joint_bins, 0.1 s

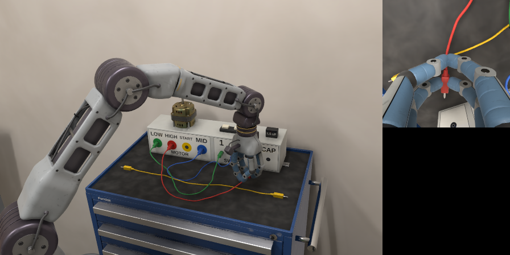R joints 39 37 80 0 64 -106, 785 -399 56, 0 0 -100, 38 93 0, 0, tips 19 -2 146, 18 6 148, -18 8 145, -18 -13 146. Torso joints 402. Camera -199 -690 737, 81 39 -44, 40 -91 -6

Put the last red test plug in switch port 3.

124 130 124 129 130 110 0 128 128 128 128 128 128 128 128 128 128 128 128 128
